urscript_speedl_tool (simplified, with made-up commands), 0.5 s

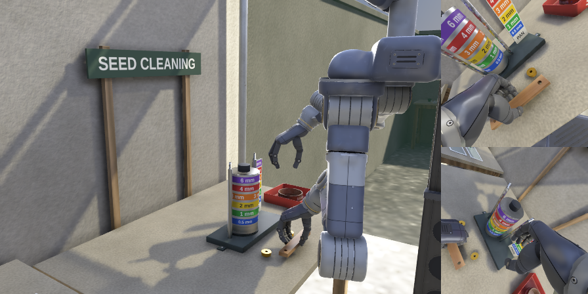R 220 326 1218, -1 100 -1, -100 -1 3, 44, tips 15 17 124, 21 76 126, 4 76 125, -13 77 122, -27 79 109. L 230 527 1070, 0 100 0, 75 0 -66, 22, tips 16 -28 124, 21 -66 125, 4 -64 125, -12 -62 122, -28 -61 109. Base. Camera 561, 0 21 98, 100 0 0

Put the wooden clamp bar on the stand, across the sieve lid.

right: speedl(in_tool([-0.152, -0.069, 0.058, 0.02, 0.00, -0.37]), a=5)
right: rq_move(138)
right: set_thumb([0.000, 0.000, 0.000])
right: set_index([0.000, 0.000, 0.000])
right: set_middle([0.000, 0.000, 0.000])
right: set_ring([0.000, 0.000, 0.000])
right: set_little([0.000, 0.000, 0.000])
left: speedl(in_tool([-0.006, -0.050, -0.213, 0.00, 0.00, -0.02]), a=5)
left: rq_move(236)
left: set_thumb([-0.002, 0.000, 0.000])
left: set_index([0.000, 0.000, 0.000])
left: set_middle([0.000, 0.000, 0.000])
left: set_ring([0.000, 0.000, 0.000])
left: set_little([0.000, 0.000, 0.000])
set_base([0.000, 0.000, 0.000])
